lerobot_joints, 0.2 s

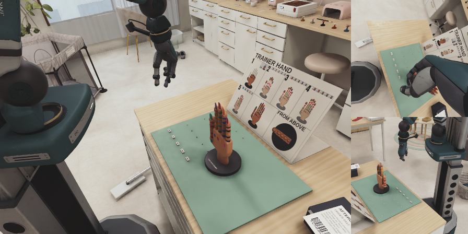R joints -29 10 124 40 -23, 378 175 334, -29 -43 -85, 54 66 -52, 17, tips 15 25 124, 16 69 126, 6 43 74. Torso joints 718. Base. Camera 465 -512 685, -7 81 -58, 99 0 -12
{"j1.pos": -28.7, "j2.pos": 9.6, "j3.pos": 124.2, "j4.pos": 40.2, "j5.pos": -23.4, "grip.pos": 17, "thumb_x.pos": 14.8, "thumb_y.pos": 24.5, "thumb_z.pos": 124.2, "index_x.pos": 15.5, "index_y.pos": 69.1, "index_z.pos": 125.7, "middle_x.pos": 6.1, "middle_y.pos": 43.5, "middle_z.pos": 74.0, "t1.pos": 718.2, "forward.pos": 0.0, "left.pos": 0.0, "turn_left.pos": 0.0}

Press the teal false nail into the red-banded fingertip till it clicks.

{"done": true}
